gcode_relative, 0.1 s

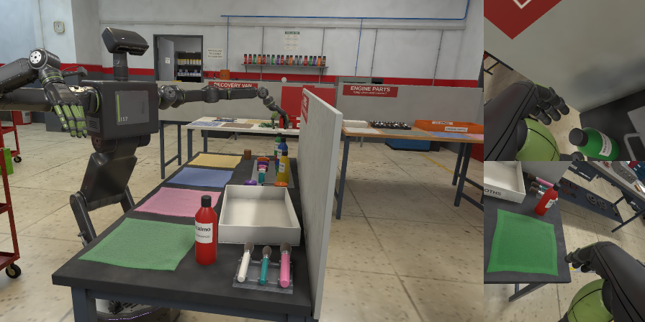R 369 -385 304, 0 0 -100, 100 0 0, 96, tips 15 -12 123, 21 106 124, 4 106 125, -13 107 122, -28 104 102. L 366 792 195, 1 0 -100, -72 -69 -1, 52, tips 15 -13 124, 21 -80 125, 4 -80 125, -12 -81 121, -27 -82 109. Base. Camera 1360 -832 481, -59 76 -25, 78 62 4

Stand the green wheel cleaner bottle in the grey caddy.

T2 G91 G1 X0.2 Y0.5 Z-2.1 A0.0 B0.0 C0.0 S52.4
